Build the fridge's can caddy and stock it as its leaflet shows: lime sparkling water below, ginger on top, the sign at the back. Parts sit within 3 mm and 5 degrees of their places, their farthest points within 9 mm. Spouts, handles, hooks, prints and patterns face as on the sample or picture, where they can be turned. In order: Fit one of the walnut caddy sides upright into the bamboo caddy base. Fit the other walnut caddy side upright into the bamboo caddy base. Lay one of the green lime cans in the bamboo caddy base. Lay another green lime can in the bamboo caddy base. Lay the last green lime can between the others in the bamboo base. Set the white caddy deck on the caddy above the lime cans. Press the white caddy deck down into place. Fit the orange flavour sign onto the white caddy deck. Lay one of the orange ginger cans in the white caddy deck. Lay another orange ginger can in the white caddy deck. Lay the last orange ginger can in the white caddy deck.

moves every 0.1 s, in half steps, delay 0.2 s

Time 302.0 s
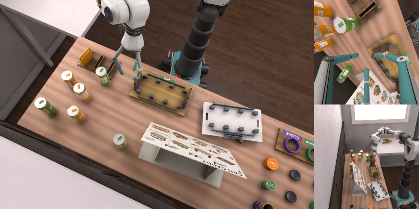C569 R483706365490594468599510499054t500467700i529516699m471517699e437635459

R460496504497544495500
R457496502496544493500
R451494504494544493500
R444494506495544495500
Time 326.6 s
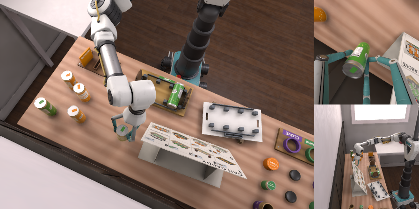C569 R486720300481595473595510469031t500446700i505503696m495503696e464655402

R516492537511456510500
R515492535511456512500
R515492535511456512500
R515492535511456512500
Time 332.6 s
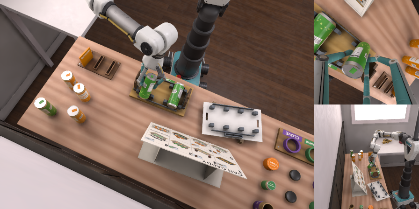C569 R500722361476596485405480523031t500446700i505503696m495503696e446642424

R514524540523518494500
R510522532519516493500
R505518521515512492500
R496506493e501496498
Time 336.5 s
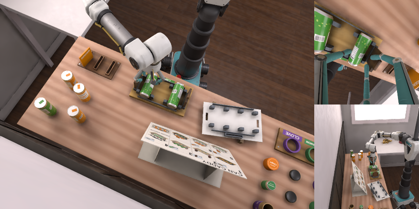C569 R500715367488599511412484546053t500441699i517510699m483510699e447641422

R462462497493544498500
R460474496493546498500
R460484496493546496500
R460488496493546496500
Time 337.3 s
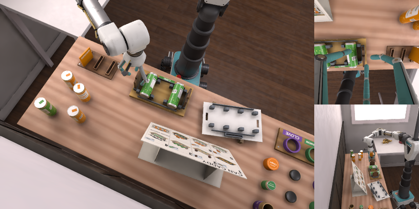C569 R488708365497600507445492583053t500441699i517510700m482510700e442637434

R463496493491546498500
R461496493493546498500
R463498493493546496500
R461498491493546496500
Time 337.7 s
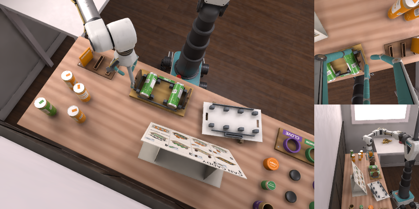C569 R480707363500600503474497596053t500441699i517510700m482510700e440636440

R463498491491544498500
R463496491491544498500
R465496490493544498500
R465496490493546496500e494488526
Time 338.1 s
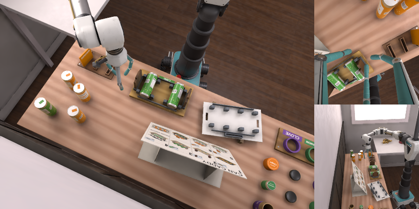C569 R474708361502600498497502600053t500441699i517510700m482510700e439636445

R464496488493546496500
R464496488491546498500
R464498486491546498500
R464498486493544498500
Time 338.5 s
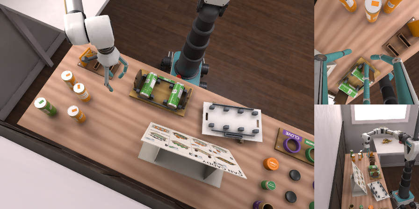C569 R467707359504600493525506597053t500441699i517510700m482510700e438634449

R464498486493544498500
R464496486493544498500
R463496485491546498500
R463496485491546496500
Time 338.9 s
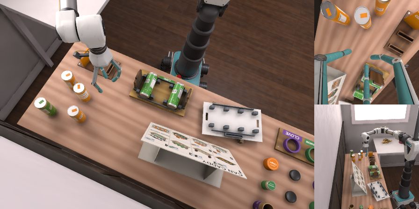C569 R459707356503599488553509584053t500441699i517510700m482510700e438634451

R463496483491546496500
R463496483493546496500
R463496483493546498500
R463496483493544498500
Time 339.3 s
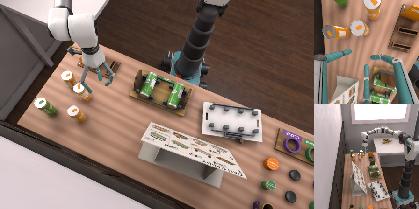C569 R453707352501599483572511568053t500441699i517510700m482510700e437634453

R460496481493544498500
R460496481493546498500
R460496481491546498500
R462494481491546498500
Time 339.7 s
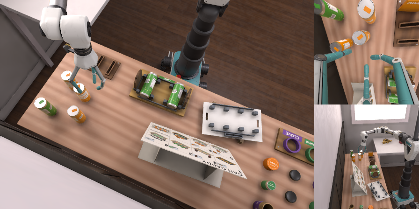C569 R445707349498598479588511545053t500441699i517510700m482510700e438634452

R460494481491544498500
R460494479493544498500
R459496477493546496500
R457494478493546496500
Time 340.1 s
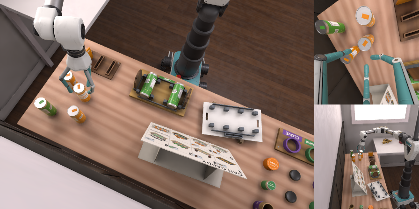C569 R437707344493597476598511516053t500441699i517510700m482510700e438634451

R456494480491546498500
R456494480491544498500
R458494480491544498500
R455494478493546498500
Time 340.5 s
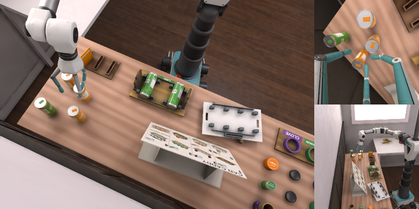C569 R429706341489596474599509491053t500441699i517510700m482510700e438635449

R455494478493546498500e504496476
R455494478493546498500e505498472
R453494479493546498500
R451494479493546498500
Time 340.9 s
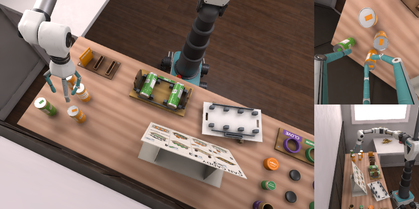C569 R421706336484595474593506464053t500441699i517510700m482510700e439634445

R445494477491544498500
R438492476491544498500
R430492474493540498500
R425492473494534500500
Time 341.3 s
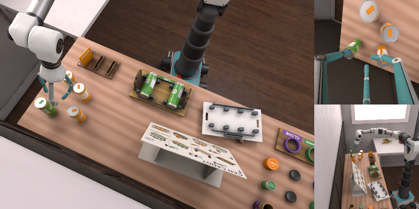C569 R410705332479594475580502440053t500441699i517510700m482510700e440635439

R436494477496522499500
R451494486498512500500
R472494495
hold
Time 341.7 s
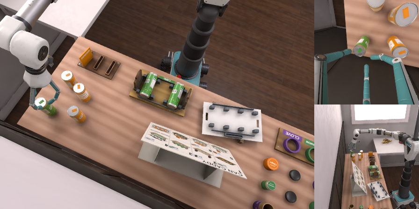C569 R398705328476594476569500428053t500441699i517510700m482510700e443635431

hold
hold
hold
R503514503498496500500
R504534507498492500500
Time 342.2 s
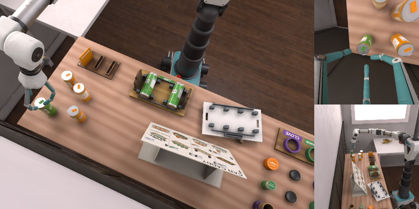C569 R396704327476594476569500428053t500441699i517510700m482510700e443635430

R504560507500490500500
R504578507500492500500
R505586503
R505586503
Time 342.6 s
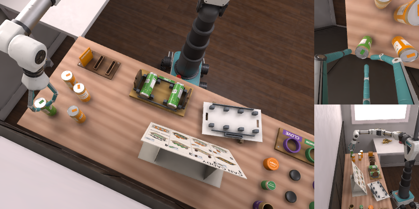C569 R397714328477594475572500431053t500441699i517510700m482510700e443639431

R503570503
R505552503
R505528503
hold
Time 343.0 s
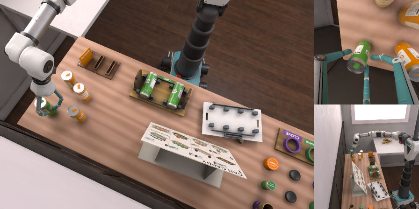C569 R397727328477594475573500432053t500441699i517510700m482510700e444644430

R503500503
hold
hold
Rt500507500i490494497m510495497
hold
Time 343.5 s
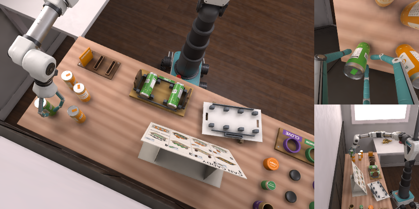C569 R397729328477594475573500432053t500441699i517510700m482510700e444645430

Ri491494497m510495497
Rt500503500i491494496m509494496
Rt500504500i491494496m509494496
Rt500506500i494495497m505495497
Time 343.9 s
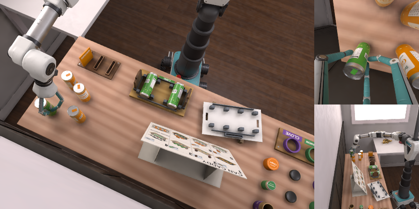C569 R397729328477594475573500432034t500447699i507505697m493505696e444645430

Rt500508500i496495498m503495498
Rt500511499i497495498
Rt500512499m502495498
Ri498495499m502495499
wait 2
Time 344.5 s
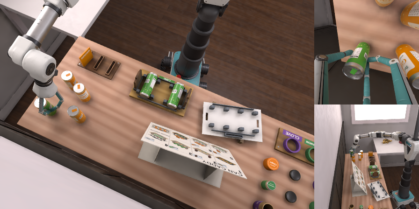C569 R397729328477594475573500432032t500448699i505504696m494504696e444645430

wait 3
R504494501
hold
hold
R505478503
R505460503500498502500
R509436504500494502500
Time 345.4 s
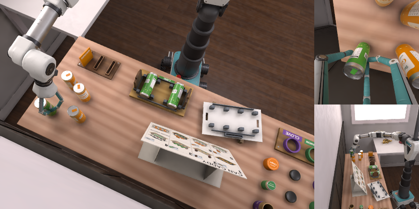C569 R397729328477594475573500432032t500448699i506504697m494505696e444644430

R516416506501488504500
R527406508504478507500
R534406514507466511500
R543420516507460513500
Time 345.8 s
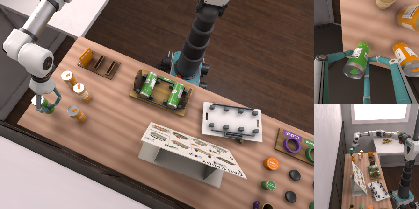C569 R398717329477594474577501436032t500448699i506504697m494505696e442640434

R546434517507456513500
R548448517509456512500
R550454518509456512500
R552460518509456512500
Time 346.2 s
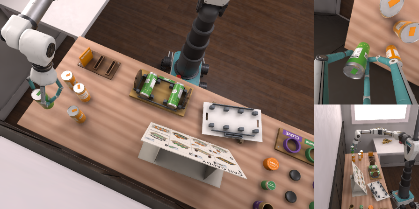C569 R406705331477593472590510458032t500448699i506504697m494505696e440636440

R554466519507456511500
R557470521507456511500
R557474521507454513500
R559478520509454512500
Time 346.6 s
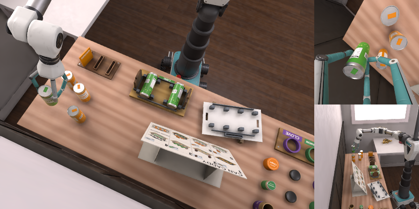C569 R414700334478593470597518484032t500448699i506505697m494505696e439634445

R559482520509456512500
R559484520509456512500e497490519
R557486521507456513500e497490519
R557488521507456513500e497490519
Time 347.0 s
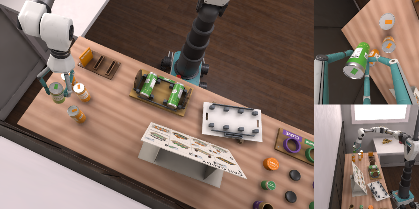C569 R424697337479593469596526512032t500448699i506505697m494505696e438633449

R559492520507456511500
R556494519507456511500
R556494519507456511500
R556496519509454512500
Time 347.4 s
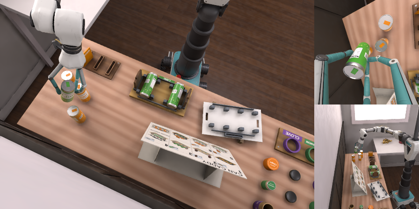C569 R434696340481593468587531538032t500448699i506505697m494505696e437631452

R556496519509456512500
R554498517507456513500
R552500518507456513500
R552500518507456513500
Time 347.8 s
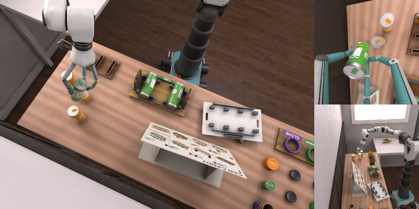C569 R443697343483593468571534561032t500448699i506505697m494505696e437631454

R552500518507456513500
R551502516507456513500
R551502516507454513500
R551502514507456511500
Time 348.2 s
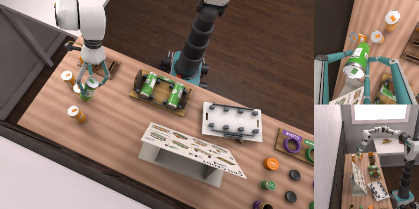C569 R451698345485593467550536579032t500448699i506505697m494505696e437631454

R553502513507456511500
R550504512507456511500
R550504512507456513500
R550504512507456513500
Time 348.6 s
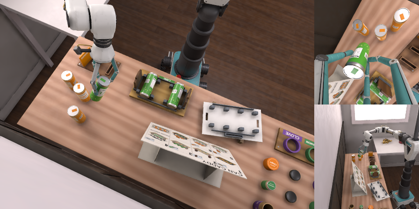C569 R460699347487594468524535591032t500448699i506505697m494505696e437632454

R550502512507456513500
R550502510507454513500
R550502510507454513500
R549502508507456511500
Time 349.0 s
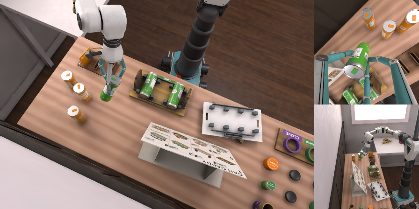C569 R468700349488594469496531595032t500448699i506505697m494505697e438632451

R551502508507456511500
R551502506507456511500e503496481
R551502506507456513500
R551500506507456513500
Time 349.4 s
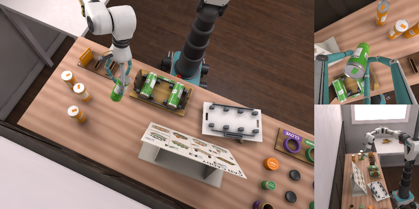C569 R477702350490595470469525592032t500448699i506505697m494505697e438633448

R551502506507456513500
R553502505507456511500
R552502503507456511500
R552502503507456511500
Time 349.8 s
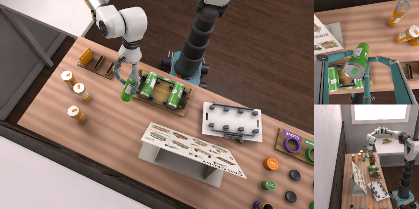C569 R485703351491596472444518581032t500448699i506505697m494505697e439633442

R552500503507456513500
R556502502507456513500
R558502502507456513500
R566504502507456511500
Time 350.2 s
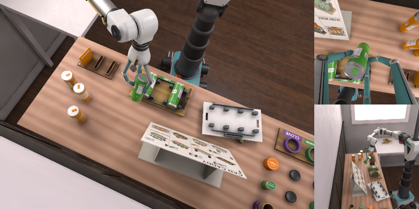C569 R494704351491596474423510563032t500448699i506505697m494505697e441634435

R575508504507456511500
R584518506506462509500
R582528508504470507500
R562534507
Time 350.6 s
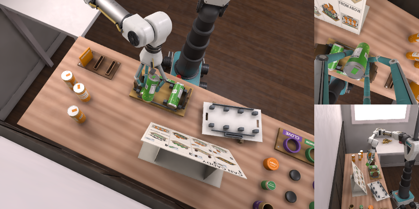C569 R506706352491597476409502542032t500448699i506505697m494505697e445635425

R536534505500492502500
R516522504
hold
hold
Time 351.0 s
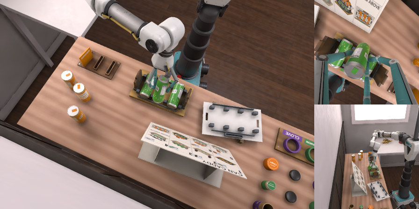C569 R514712352490597477406499534032t500448699i506505697m494505697e448639419

hold
hold
R503510503500498500500
R505524505
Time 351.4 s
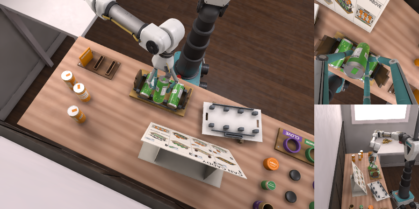C569 R514713352491597476406499534032t500448699i506505697m494505697e448639419

R506534509500498502500
R507536511
R508536515e500510506
R509534518504500499500e500508506
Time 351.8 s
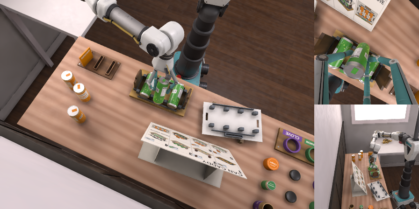C569 R514719353490597477406498534032t500448699i506505697m494505697e448641419

R513528526512500497500
R517524535521502493500
R518524537527504491500
R517524535527504491500
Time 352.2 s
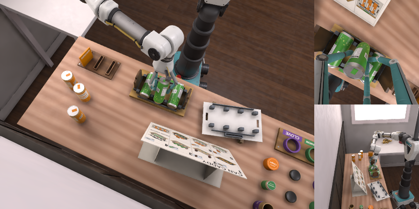C569 R516725358491598483406498534032t500448699i505505696m494505697e449643419

R513522528521502493500
R510516516516502496500
R500506492510502498500
R490498468
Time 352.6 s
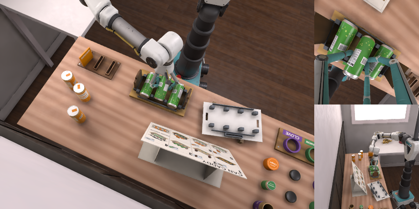C569 R518729363495600496406497535032t500448699i505505696m493505697e450645417

R490500468505500497500
R495510481509500496500
R502520500511502495500
R503522505511502495500
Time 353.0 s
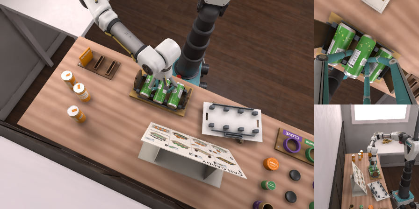C569 R517731359497600502406497535032t500448699i504505696m493505697e452646415

R504516507508502498500
R504506507
R504500507
hold
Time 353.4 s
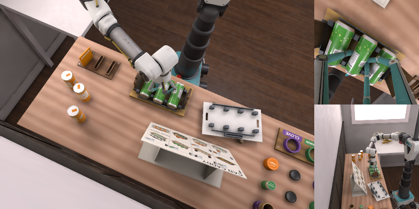C569 R517733360499600506407497536032t500448699i504505696m493505697e453648414

hold
R503500503
hold
Rt500491500i504502499m496503499
Rt500488500m496502499
Rt500488500i504502499m496502499
